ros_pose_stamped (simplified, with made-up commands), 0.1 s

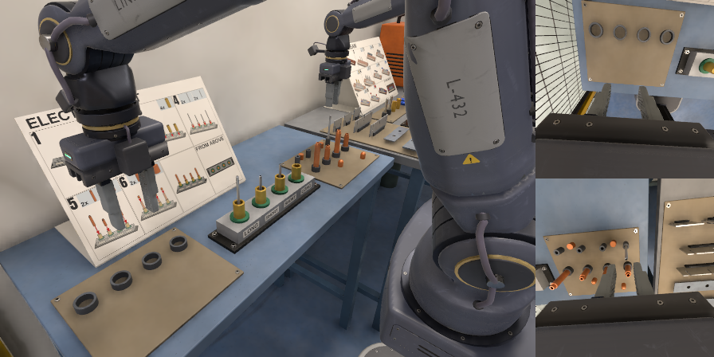R 549 -323 151, 0 0 -100, 0 -100 0, 26. L 449 411 184, 0 0 -100, 0 -100 0, 42. Base. Camera 73 574 448, 55 -67 -50, -77 -64 0
right_pose: {position: {x: 0.5486, y: -0.3232, z: 0.1508}, orientation: {x: -1.000, y: -0.001, z: 0.002, w: 0.001}}
right_gripper: {position: 0.0264}
left_pose: {position: {x: 0.4486, y: 0.4105, z: 0.1841}, orientation: {x: 1.000, y: 0.001, z: -0.002, w: 0.000}}
left_gripper: {position: 0.0416}
base: {forward: 0.0000, left: 0.0000, turn_left: 0.000}

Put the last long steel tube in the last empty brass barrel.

right_pose: {position: {x: 0.5497, y: -0.3284, z: 0.1398}, orientation: {x: -1.000, y: -0.001, z: 0.000, w: 0.000}}
left_pose: {position: {x: 0.4484, y: 0.4106, z: 0.1842}, orientation: {x: 1.000, y: 0.001, z: -0.002, w: 0.000}}
base: {forward: 0.0000, left: 0.0001, turn_left: 0.000}
